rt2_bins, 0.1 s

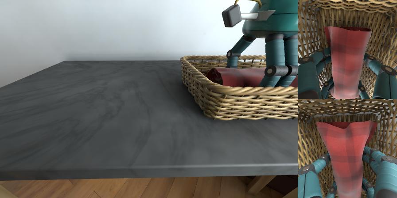R 421 -306 32, 0 0 -100, -100 -2 0, 73, tips 0 -46 145, 12 44 146, -12 44 146. L 418 -199 35, 0 0 -100, 100 4 0, 73, tips 0 46 145, 12 -45 147, -12 -45 147. Base. Head 0 32. Camera 186 0 137, 85 0 -52, 0 -100 0

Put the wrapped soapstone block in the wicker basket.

0 129 128 128 128 128 128 102 128 128 128 128 128 128 128 128 128 129 128 128 128 128 128 103 128 128 128 128 129 128 128 129 128 128 128 128 128 128
